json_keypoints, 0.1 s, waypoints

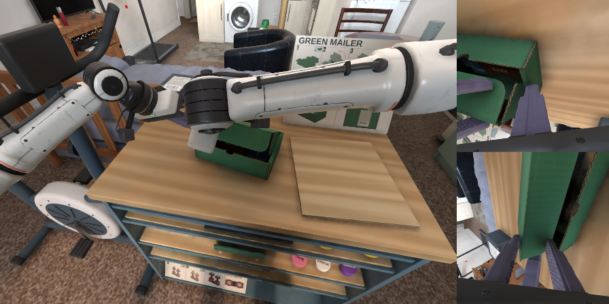R 570 89 123, 74 14 -66, -67 24 -70, 45. L 615 135 76, 47 -50 -72, 31 86 -40, 0. Base. Head 5 44. Camera 149 7 431, 72 6 -69, 9 -100 0
{"right": {"points": [481.2, 71.6, 201.5, 591.7, 81.1, 145.5, 548.3, 96.4, 99.9]}, "left": {"points": [558.5, 195.6, 162.6, 618.4, 144.0, 71.8, 612.2, 126.7, 79.8]}, "base": [0.0, 0.0, 0.000], "head": [0.089, 0.766]}

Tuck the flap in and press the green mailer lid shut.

{"right": {"points": [477.1, 76.7, 180.3, 585.8, 83.4, 121.7, 546.0, 97.3, 79.7]}, "left": {"points": [559.3, 192.9, 143.4, 616.0, 146.0, 48.1, 610.1, 128.1, 55.5]}, "head": [0.081, 0.763]}
